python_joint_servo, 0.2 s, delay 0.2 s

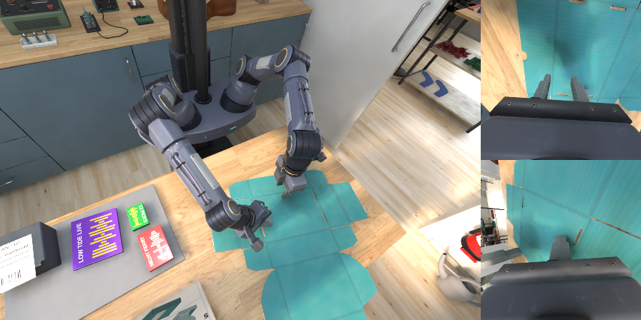R joints 6 56 11 58 17 57 -17, 669 -88 17, 19 67 -71, 17 -74 -65, 0. L joints -22 59 8 46 -26 83 106, 609 -3 73, 5 -1 -100, 96 -26 5, 40. Torso joints 388. Base. Camera 795 -349 714, -45 36 -82, 50 86 10
right.servo_j([0.112, 0.976, 0.186, 1.009, 0.300, 0.989, -0.297])
right.gripper.move(0.000)
left.servo_j([-0.381, 1.029, 0.147, 0.794, -0.453, 1.448, 1.843])
left.gripper.move(0.040)
torso.move(0.388)
base.move(0.000, 0.000, 0.000)

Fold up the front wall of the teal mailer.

right.servo_j([0.108, 0.986, 0.179, 1.012, 0.292, 0.990, -0.293])
left.servo_j([-0.381, 1.009, 0.146, 0.836, -0.448, 1.450, 1.854])
left.gripper.move(0.000)
